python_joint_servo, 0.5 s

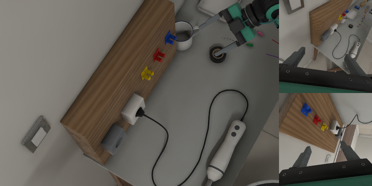R joints 5 43 27 133 -101 84 -44, 486 -357 345, 67 52 -53, -74 49 -47, 82. L joints 56 47 -25 103 -82 88 -21, 606 237 415, 24 -72 -66, -93 -37 6, 110. Torso joints 717. Camera 308 306 1560, 23 -32 -92, -91 -39 -9
right.servo_j([0.082, 0.756, 0.477, 2.317, -1.762, 1.465, -0.769])
right.gripper.move(0.082)
left.servo_j([0.977, 0.827, -0.433, 1.803, -1.434, 1.528, -0.375])
left.gripper.move(0.110)
torso.move(0.717)

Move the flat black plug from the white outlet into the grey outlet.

right.servo_j([-0.088, 0.528, 0.381, 2.281, -2.033, 1.134, -1.310])
right.gripper.move(0.072)
